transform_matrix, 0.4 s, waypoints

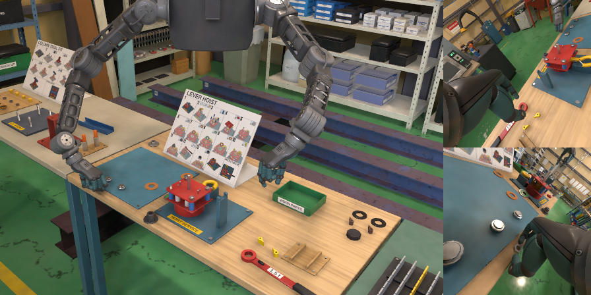R 362 -454 -10, 0 0 -100, 40 92 0, 16, tips 17 25 106, 17 69 108, 6 43 74, -10 40 66. L 667 165 214, -1 0 -100, -32 95 1, 17, tips 15 -25 125, 15 -70 125, 6 -43 74, -10 -40 66. Base. Camera 1833 -68 947, -88 6 -46, 6 100 2
right matrix: -0.916 0.402 0.004 0.362 0.402 0.916 0.003 -0.454 -0.003 0.004 -1.000 -0.010; gripper: 0.016; thumb: 0.017 0.025 0.106; index: 0.017 0.069 0.108; middle: 0.006 0.043 0.074; ring: -0.010 0.040 0.066
left matrix: -0.947 -0.320 -0.008 0.667 -0.320 0.947 0.003 0.165 0.006 0.006 -1.000 0.214; gripper: 0.017; thumb: 0.015 -0.025 0.125; index: 0.015 -0.070 0.125; middle: 0.006 -0.043 0.074; ring: -0.010 -0.040 0.066
base: 0.000 0.000 0.000

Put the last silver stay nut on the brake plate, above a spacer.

right matrix: -0.916 0.402 0.005 0.362 0.402 0.916 0.003 -0.454 -0.003 0.004 -1.000 -0.010; gripper: 0.009; thumb: 0.017 0.030 0.106; index: 0.018 0.063 0.107; middle: 0.006 0.044 0.073
left matrix: -0.947 -0.320 -0.007 0.667 -0.320 0.947 0.003 0.165 0.006 0.006 -1.000 0.215; index: 0.015 -0.068 0.125; middle: 0.006 -0.044 0.074
